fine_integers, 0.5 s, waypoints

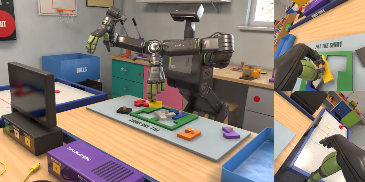R 515 -237 262, 0 0 -100, 100 0 0, 96, tips 15 -12 123, 21 106 124, 4 106 125, -13 107 122, -28 104 102. L 557 165 99, -6 5 -100, -81 -58 1, 6, tips 15 -35 125, 24 -57 126, 7 -56 126, -10 -41 62, -21 -40 56. Base. Camera 1426 848 436, -72 -64 -27, -67 74 4
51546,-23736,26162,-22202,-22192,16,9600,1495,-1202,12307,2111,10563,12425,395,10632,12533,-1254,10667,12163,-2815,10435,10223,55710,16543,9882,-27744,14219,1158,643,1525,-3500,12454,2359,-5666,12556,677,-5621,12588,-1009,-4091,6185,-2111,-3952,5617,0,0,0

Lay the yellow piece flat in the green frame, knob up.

51511,-23758,26162,-22204,-22197,17,9600,1492,-1200,12307,2112,10562,12425,393,10631,12533,-1256,10666,12164,-2816,10434,10224,58611,24096,9735,-30473,3582,1185,0,1519,-3840,12360,2376,-5576,12548,655,-5302,12456,-1020,-4108,6179,-2067,-3943,5629,-5,1,-1
